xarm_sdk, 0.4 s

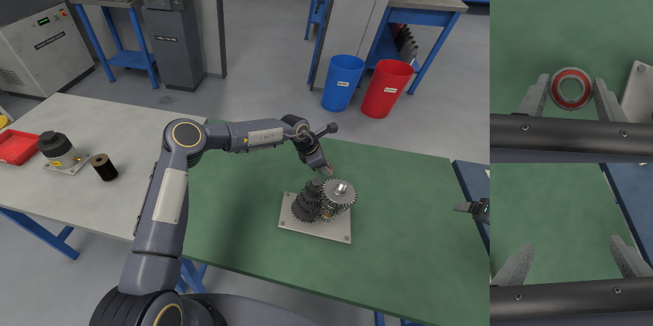R 442 -434 217, 60 -16 -79, -25 -97 0, 90. L 628 -110 82, 19 -59 -79, -95 -30 0, 51. Base. Camera 49 19 700, 64 17 -75, 26 -97 0
right.set_servo_cartesian([441.7, -433.6, 217.4, 179.8, -38.1, -14.5])
right.set_gripper_position(699)
left.set_servo_cartesian([627.8, -109.7, 82.1, -179.9, -38.0, -72.3])
left.set_gripper_position(397)
base.move(0.0, 0.0, 0.0)

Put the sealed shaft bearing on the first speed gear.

right.set_servo_cartesian([441.6, -433.5, 217.5, 179.8, -38.1, -14.5])
left.set_servo_cartesian([601.6, -114.5, 181.4, -180.0, -37.9, -67.2])
left.set_gripper_position(322)
base.move(0.0, 0.1, 0.0)
